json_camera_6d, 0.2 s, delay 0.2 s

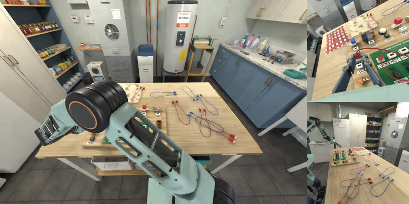R -385 99 674, 5 -9 100, 98 17 -3, 21. Base. Camera 678, 0 -74 -68
{"arm": {"position": [-0.385, 0.099, 0.674], "rotation": [0.167, -0.982, -0.093, 0.985, 0.171, -0.032], "gripper": 0.021}, "base": [0.000, 0.000, 0.000]}

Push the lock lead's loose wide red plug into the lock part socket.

{"arm": {"position": [-0.402, 0.128, 0.704], "rotation": [0.024, -0.992, -0.124, 0.999, 0.028, -0.031], "gripper": 0.000}, "base": [0.000, 0.000, 0.000]}
